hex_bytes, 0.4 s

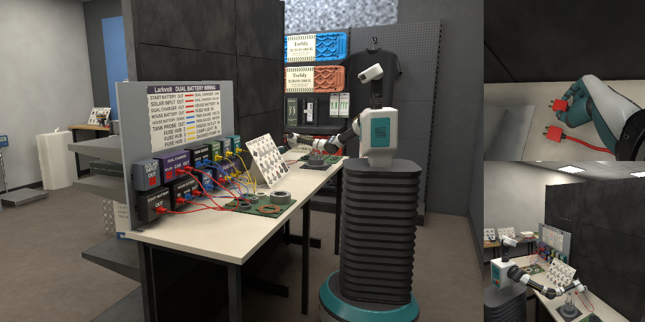R 201 552 2511, -44 73 -52, -76 0 65, 11, tips 15 28 124, 15 62 125, 7 45 63, -10 42 56, -22 41 51. Base. Camera 1453, 0 21 98, 100 2 0

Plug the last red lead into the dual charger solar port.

94C7F05F08767AF881FFF800800800800800800800800800800800800800800800800800800
